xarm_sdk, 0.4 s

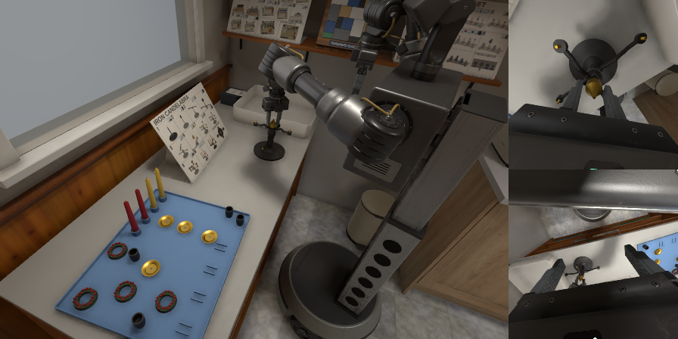R 210 14 462, 0 0 -100, -26 97 0, 110. L 541 -56 168, 0 0 -100, -57 -82 0, 37. Base. Camera 0 866 766, 43 -64 -64, -79 -61 8
right.set_servo_cartesian([210.2, 14.4, 462.5, 180.0, 0.2, -165.0])
right.set_gripper_position(850)
left.set_servo_cartesian([540.5, -55.8, 167.6, 179.7, -0.1, -34.9])
left.set_gripper_position(289)
base.move(0.0, 0.0, 0.0)

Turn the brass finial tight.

right.set_servo_cartesian([210.2, 14.6, 462.5, 180.0, 0.2, -165.0])
left.set_servo_cartesian([540.8, -55.9, 168.4, 179.8, -0.1, 14.6])
base.move(0.1, 0.0, 0.0)
